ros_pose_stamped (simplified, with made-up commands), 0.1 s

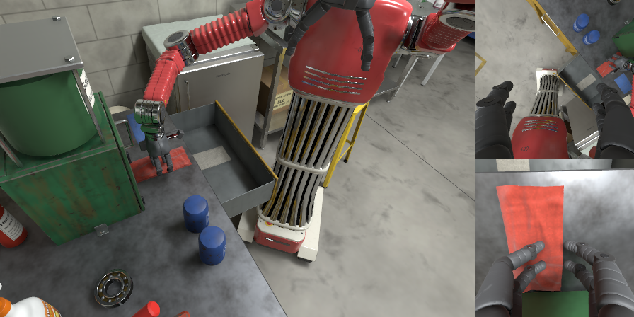R 483 -501 888, 1 1 -100, 71 71 2, 30, tips 18 -23 147, 18 22 147, -18 23 147, -18 -23 147. L 465 -76 1390, 0 0 -100, 0 -100 0, 126, tips 18 74 147, 18 -74 147, -18 -74 147, -18 74 147. Camera 1027 -123 1654, -65 -13 -75, -27 96 7
right_pose: {position: {x: 0.4832, y: -0.5009, z: 0.8876}, orientation: {x: 0.383, y: 0.924, z: 0.007, w: 0.005}}
right_gripper: {position: 0.0296}
right_thumb: {thumb_x: 0.0184, thumb_y: -0.0231, thumb_z: 0.1468}
right_index: {index_x: 0.0184, index_y: 0.0225, index_z: 0.1466}
right_middle: {middle_x: -0.0184, middle_y: 0.0225, middle_z: 0.1466}
right_ring: {ring_x: -0.0184, ring_y: -0.0225, ring_z: 0.1466}
left_pose: {position: {x: 0.4652, y: -0.0764, z: 1.3897}, orientation: {x: 1.000, y: 0.001, z: -0.002, w: 0.000}}
left_gripper: {position: 0.1261}
left_thumb: {thumb_x: 0.0184, thumb_y: 0.0740, thumb_z: 0.1466}
left_index: {index_x: 0.0184, index_y: -0.0740, index_z: 0.1466}
left_middle: {middle_x: -0.0184, middle_y: -0.0740, middle_z: 0.1466}
left_ring: {ring_x: -0.0184, ring_y: 0.0741, ring_z: 0.1465}

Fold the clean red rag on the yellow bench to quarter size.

right_pose: {position: {x: 0.4839, y: -0.5010, z: 0.8851}, orientation: {x: 0.384, y: 0.923, z: 0.007, w: 0.005}}
right_gripper: {position: 0.0298}
right_index: {index_x: 0.0184, index_y: 0.0228, index_z: 0.1467}
right_middle: {middle_x: -0.0184, middle_y: 0.0228, middle_z: 0.1467}
right_ring: {ring_x: -0.0184, ring_y: -0.0229, ring_z: 0.1467}
left_pose: {position: {x: 0.4651, y: -0.0764, z: 1.3898}, orientation: {x: 1.000, y: 0.001, z: -0.002, w: 0.000}}
